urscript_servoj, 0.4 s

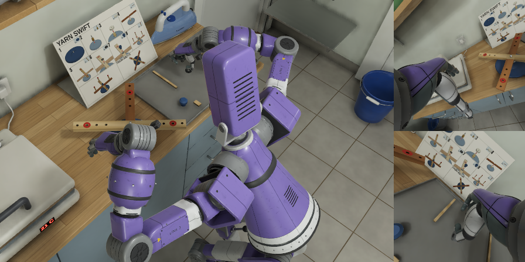R joints 148 82 -111 111 77 -60 31, 516 -365 96, -1 1 -100, 100 4 -1, 23, tips 16 20 106, 17 73 107, 6 44 75, -10 40 66. L joints 153 72 -61 120 100 -110 50, 375 279 336, 0 0 -100, -100 0 0, 96, tips 15 12 123, 21 -106 124, 4 -106 125, -13 -107 122. Torso joints 343. Base. Camera -130 843 1465, 25 -55 -80, -86 -50 8
servoj([2.5788, 1.4363, -1.9421, 1.9446, 1.3476, -1.0447, 0.5432]) # right
rq_move(193) # right
set_thumb([0.016, 0.020, 0.106]) # right
set_index([0.017, 0.073, 0.107]) # right
set_middle([0.006, 0.044, 0.075]) # right
set_ring([-0.010, 0.040, 0.066]) # right
servoj([2.6661, 1.2544, -1.0686, 2.1018, 1.7469, -1.9261, 0.8715]) # left
rq_move(0) # left
set_thumb([0.015, 0.012, 0.123]) # left
set_index([0.021, -0.106, 0.124]) # left
set_middle([0.004, -0.106, 0.125]) # left
set_ring([-0.013, -0.107, 0.122]) # left
set_torso([0.343])
set_base([0.000, 0.000, 0.0000])

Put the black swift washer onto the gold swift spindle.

servoj([2.4497, 1.4779, -1.9500, 1.6671, 1.6435, -0.8640, -0.0851]) # right
set_thumb([0.017, 0.020, 0.106]) # right
set_index([0.017, 0.074, 0.107]) # right
set_middle([0.007, 0.044, 0.074]) # right
set_ring([-0.010, 0.040, 0.067]) # right
servoj([2.6658, 1.2543, -1.0690, 2.1014, 1.7460, -1.9265, 0.8706]) # left
